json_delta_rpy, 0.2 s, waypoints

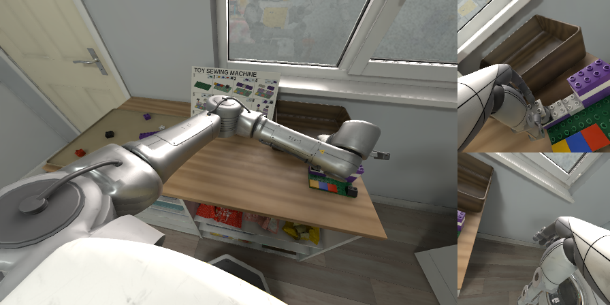R 463 -471 248, 0 0 -100, 97 -26 0, 104, tips 9 -10 133, 25 112 135, 7 113 135, -11 113 131. L 602 -142 78, 0 -3 -100, -99 -16 0, 13, tips 16 -30 123, 18 -71 124, 7 -49 68, -11 -46 60. Base. Head 24 48. Camera 126 28 534, 61 27 -74, 41 -91 0

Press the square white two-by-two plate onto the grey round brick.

{"right": {"position": {"x": 0.1, "y": 0.5, "z": 0.2}, "rotation": {"roll": -0.1, "pitch": 0.0, "yaw": 0.0}}, "left": {"position": {"x": -0.2, "y": 1.0, "z": -2.1}, "rotation": {"roll": -3.4, "pitch": -0.3, "yaw": 1.0}, "grip": 0.00, "thumb": {"thumb_x": 0.0, "thumb_y": -8.9, "thumb_z": -2.5}, "index": {"index_x": 1.1, "index_y": 7.4, "index_z": -2.2}, "middle": {"middle_x": 0.0, "middle_y": 0.8, "middle_z": 0.5}, "ring": {"ring_x": 0.0, "ring_y": 0.8, "ring_z": 0.6}}}
